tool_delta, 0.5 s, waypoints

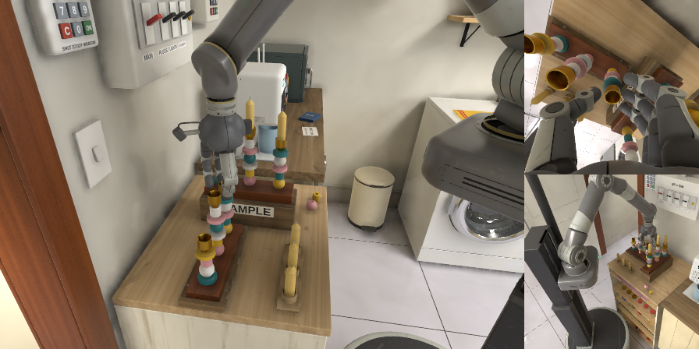R -80 391 658, 0 100 0, -31 0 95, 36, tips 0 -30 175, 30 28 178, 0 29 178, -30 28 178. Base. Camera 564, 1 48 87, 100 -2 0

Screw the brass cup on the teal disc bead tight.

R498501500500500373499t500501500i500500500m500500500r500500500 B500500500
